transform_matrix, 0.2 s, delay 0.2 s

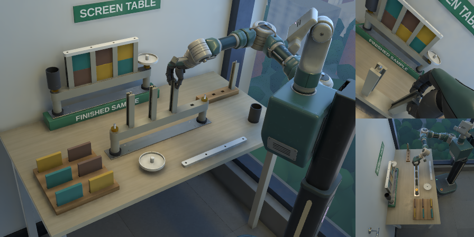R 568 -12 253, 3 1 -100, 97 -24 3, 20, tips 14 28 124, 22 64 125, 3 62 125, -10 43 56, -22 42 51. Base. Camera -256 1100 1073, 47 -66 -58, -78 -62 7
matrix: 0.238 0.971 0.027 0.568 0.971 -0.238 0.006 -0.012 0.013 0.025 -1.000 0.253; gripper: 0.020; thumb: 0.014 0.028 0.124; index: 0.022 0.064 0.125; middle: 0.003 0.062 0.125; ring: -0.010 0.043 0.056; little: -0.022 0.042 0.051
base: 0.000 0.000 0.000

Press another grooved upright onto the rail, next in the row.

matrix: 0.240 0.970 0.030 0.567 0.971 -0.241 0.006 -0.013 0.013 0.028 -1.000 0.258; gripper: 0.006; index: 0.022 0.063 0.125; middle: 0.003 0.062 0.126; little: -0.021 0.042 0.051
